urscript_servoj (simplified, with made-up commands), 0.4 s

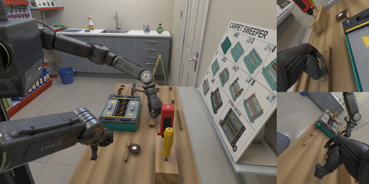R joints 84 82 -113 129 91 -35 -34, 350 -226 105, 0 0 -100, 33 94 0, 36, tips 12 6 94, 13 73 95, 5 37 62, -9 34 55, -18 33 50. L joints 68 18 -89 52 108 -46 -55, 605 44 31, 0 0 -100, -27 96 0, 0, tips 14 -28 90, 16 -45 91, 5 -36 59, -8 -34 52, -18 -33 47. Torso joints 818. Base. Camera 397 -694 548, 16 88 -44, 99 -17 1
right: servoj([1.4747, 1.4330, -1.9809, 2.2505, 1.5920, -0.6096, -0.5902])
right: rq_move(142)
right: set_thumb([0.012, 0.006, 0.094])
right: set_index([0.013, 0.073, 0.095])
right: set_middle([0.005, 0.037, 0.062])
right: set_ring([-0.009, 0.034, 0.055])
right: set_little([-0.018, 0.033, 0.050])
left: servoj([1.1821, 0.3196, -1.5566, 0.9093, 1.8848, -0.8093, -0.9685])
left: rq_move(255)
left: set_thumb([0.014, -0.028, 0.090])
left: set_index([0.016, -0.045, 0.091])
left: set_middle([0.005, -0.036, 0.059])
left: set_ring([-0.008, -0.034, 0.052])
left: set_little([-0.018, -0.033, 0.047])
set_torso([0.818])
set_base([0.000, 0.000, 0.0000])

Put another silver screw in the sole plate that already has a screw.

right: servoj([1.4752, 1.4340, -1.9806, 2.2518, 1.5912, -0.6103, -0.5893])
right: rq_move(141)
right: set_thumb([0.012, 0.007, 0.095])
right: set_middle([0.005, 0.036, 0.061])
right: set_little([-0.018, 0.033, 0.049])
left: servoj([1.2345, 0.3803, -1.5859, 1.0388, 1.8639, -0.8058, -0.8709])
left: set_thumb([0.014, -0.029, 0.090])
left: set_ring([-0.008, -0.034, 0.053])
set_base([0.000, 0.000, 0.0001])
